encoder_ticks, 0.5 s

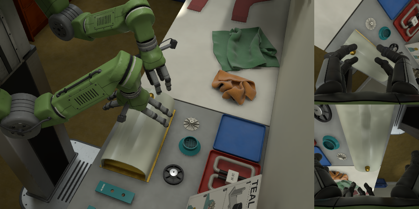R joints -31 -26 59 88 73 -148 -84, 364 31 938, 0 24 -97, -100 -1 0, 126, tips 18 -101 127, 18 102 129, -18 101 129, -18 -102 129. L joints -9 -52 74 98 133 129 -87, 399 146 970, 29 -5 -95, 62 -75 23, 44, tips 18 30 146, 18 -30 146, -18 -30 146, -18 29 146. Torso joints 747. Base. Camera 612 -515 1704, -20 60 -77, 94 34 2
1697,1753,2715,3044,2877,365,1091,126,18,-101,127,18,102,129,-18,101,129,-18,-102,129,1943,1461,2891,3162,3565,3520,1062,44,18,30,146,18,-30,146,-18,-30,146,-18,29,146,747,0,0,2048

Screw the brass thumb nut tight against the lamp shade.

done
